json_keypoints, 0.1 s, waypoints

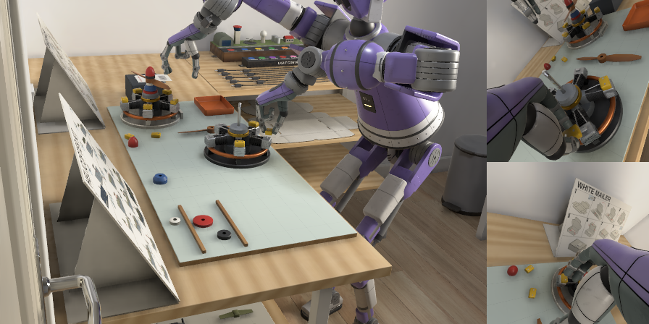R 583 -219 215, 0 0 -100, 50 -87 0, 66, tips 15 6 125, 23 88 126, 6 87 125, -10 40 66. L 461 26 107, 0 1 -100, -61 79 1, 4, tips 15 -33 124, 15 -61 126, 7 -44 66, -10 -41 57. Base. Camera 1420 1082 675, -58 -70 -43, -79 62 6
{"right": {"points": [582.3, -219.2, 334.5, 561.1, -181.8, 214.5, 604.1, -256.3, 214.5], "thumb": [14.7, 6.2, 124.5], "index": [23.4, 87.6, 125.6], "middle": [6.3, 86.9, 125.4], "ring": [-9.8, 40.0, 65.6]}, "left": {"points": [460.9, 24.1, 226.9, 453.9, 35.3, 107.0, 468.6, 16.1, 106.8], "thumb": [15.0, -33.3, 124.2], "index": [15.4, -60.8, 125.9], "middle": [6.7, -44.3, 66.1], "ring": [-9.8, -41.1, 57.5]}, "base": [0.0, 0.0, 0.000]}

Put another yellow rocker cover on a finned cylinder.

{"right": {"points": [582.0, -219.3, 334.2, 561.4, -181.1, 214.3, 604.6, -256.1, 214.1], "thumb": [14.8, 5.4, 124.5], "index": [24.3, 87.8, 125.6], "middle": [6.3, 87.1, 125.4], "ring": [-9.9, 40.0, 65.7]}, "left": {"points": [456.4, 8.8, 217.2, 450.4, 17.8, 97.3, 462.6, 2.0, 97.2], "thumb": [16.0, -48.1, 119.6], "index": [17.7, -46.3, 120.9], "middle": [6.7, -44.2, 64.1], "ring": [-9.8, -41.3, 57.0]}, "base": [0.1, -0.3, 0.000]}
